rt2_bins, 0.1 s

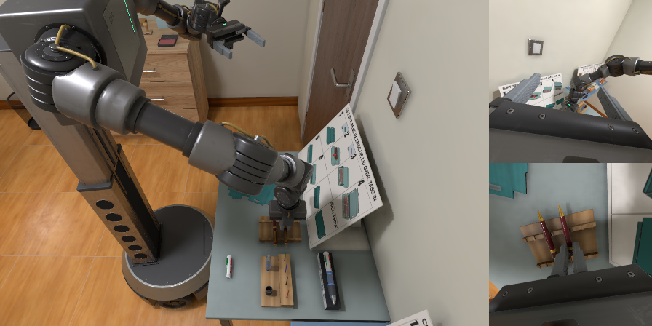R 526 -290 34, 0 0 -100, 99 -12 0, 10. L 441 41 493, 54 -84 -7, -84 -54 6, 110. Camera 374 -772 923, 4 66 -75, 99 -10 -3

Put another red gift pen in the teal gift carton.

0 125 134 140 128 126 125 236 128 128 128 128 128 128 0
